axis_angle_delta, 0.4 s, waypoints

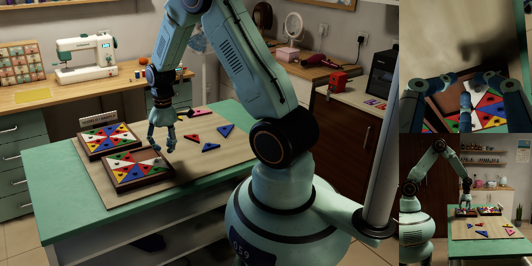R -7 -442 79, 2 3 -100, 91 42 3, 30, tips 0 -23 147, 20 12 147, -20 12 146. Base. Camera 592 374 672, -60 -65 -48, -73 68 -1

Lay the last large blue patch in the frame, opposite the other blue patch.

position: -16.1 -1.2 0.2; rotation: -0.06 0.06 -1.00 16.3; gripper: 3.1; thumb: 0.0 0.0 0.0; index: 0.0 0.0 -0.1; middle: 0.0 0.0 0.0
base: 0.0 0.0 0.0
